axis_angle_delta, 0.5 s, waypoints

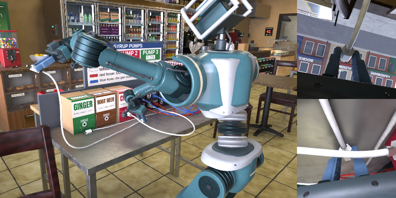R 541 -55 817, 9 -57 -82, 99 15 0, 21. L 437 559 1199, 1 87 -49, -100 0 -2, 21. Base. Camera -461 844 1326, 70 -66 -27, -68 -73 2

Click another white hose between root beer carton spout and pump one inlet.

right position: -0.5 0.8 7.0; rotation: 0.00 -0.05 1.00 2.7; gripper: 0.0
left position: 1.0 -5.5 -2.9; rotation: -0.20 0.25 -0.95 12.6; gripper: 0.0
base: 0.0 0.0 0.0
